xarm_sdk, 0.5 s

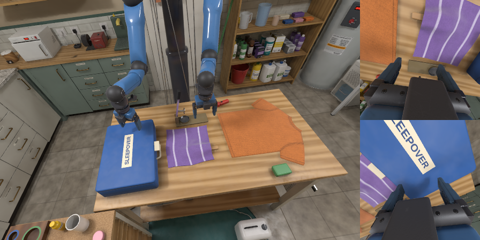R 557 -337 170, -1 0 -100, -41 -91 0, 90. L 558 62 171, 0 0 -100, 0 -100 0, 94. Base. Camera 1151 -98 837, -66 3 -75, 14 99 -8
right.set_servo_cartesian([557.4, -337.0, 170.2, 179.9, 0.4, -24.1])
right.set_gripper_position(814)
left.set_servo_cartesian([557.8, 62.5, 171.2, -180.0, 0.0, 0.0])
left.set_gripper_position(850)
base.move(0.0, 0.0, 0.0)

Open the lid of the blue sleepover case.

right.set_servo_cartesian([606.1, -283.4, 165.2, 179.9, 0.1, -41.7])
left.set_servo_cartesian([558.0, 62.4, 170.9, -180.0, 0.0, 0.0])
base.move(0.0, -0.3, 0.0)
